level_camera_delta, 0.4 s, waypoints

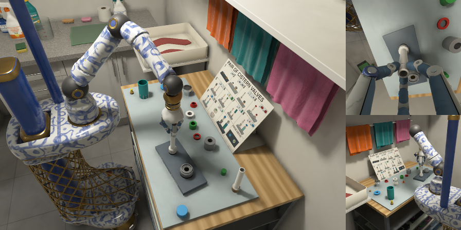R 1 798 718, 0 100 -1, 93 0 -36, 15, tips 0 -15 146, 14 7 146, -12 8 146. Base. Camera 1815, 0 70 72, 100 0 0

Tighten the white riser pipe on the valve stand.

R500499500500597499485t500520490i476489484m523486483 B500500500
